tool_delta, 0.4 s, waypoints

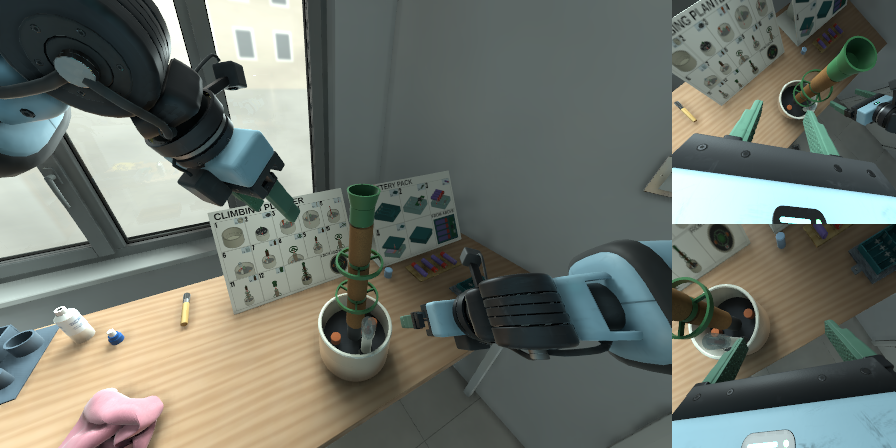R 191 382 279, -7 83 56, 99 0 12, 108. L -90 145 286, 29 82 49, 87 -1 -49, 58. Base. Camera 567, 0 52 86, 100 0 0

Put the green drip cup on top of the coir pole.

R500500500 L449430484503498496500 B500500500
